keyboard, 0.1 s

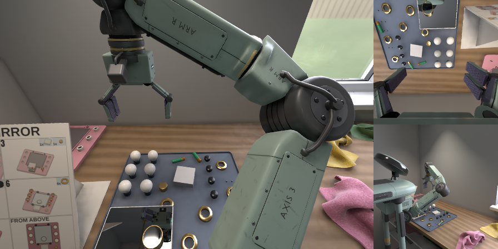R -112 196 318, 0 100 0, -100 0 0, 120. Base. Camera 443, 0 56 83, 100 0 0

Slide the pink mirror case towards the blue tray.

-
